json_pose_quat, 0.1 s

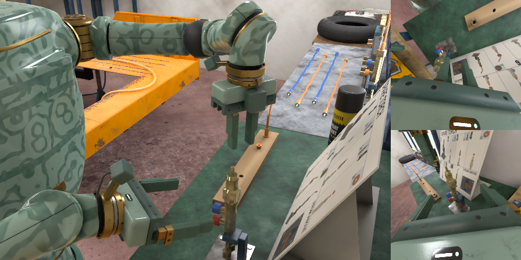R 497 -22 208, 55 79 -26, 82 -57 0, 110. L 530 141 254, -1 -1 -100, 59 81 -1, 29. Base. Camera 719 -432 602, -39 78 -48, 90 44 -1
{"right": {"position": [0.497, -0.022, 0.208], "rotation": [0.280, -0.704, -0.368, -0.540], "gripper": 0.110}, "left": {"position": [0.530, 0.141, 0.254], "rotation": [0.002, -0.310, -0.951, 0.004], "gripper": 0.029}, "base": [0.000, 0.000, 0.000]}

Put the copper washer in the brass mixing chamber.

{"left": {"position": [0.521, 0.196, 0.230], "rotation": [0.005, -0.171, -0.985, 0.006]}}
